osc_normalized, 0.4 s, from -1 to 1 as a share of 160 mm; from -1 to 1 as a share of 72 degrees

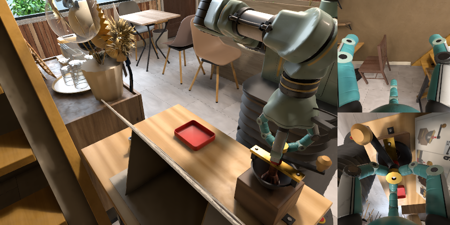R 427 154 181, -1 0 -100, 78 -63 0, 22, tips 0 -19 132, 17 9 132, -16 9 132. L 399 509 381, 99 14 -7, 15 -89 43, 142, tips 0 82 147, 71 -41 147, -71 -41 147. Base. Camera 802 324 540, -43 -70 -57, -82 56 -7

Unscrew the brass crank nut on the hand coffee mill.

[0.000, -0.001, -0.002, 0.000, -0.002, 0.633, 0.89, 0.000, 0.000, 0.000, -0.005, -0.006, -0.006, 0.000, 0.009, 0.006, 0.000, 0.000, 0.000, 0.000, 0.000, 0.000, -1.00, 0.000, 0.000, 0.000, 0.000, 0.000, 0.000, 0.000, 0.000, 0.000, 0.000, 0.000, 0.000]
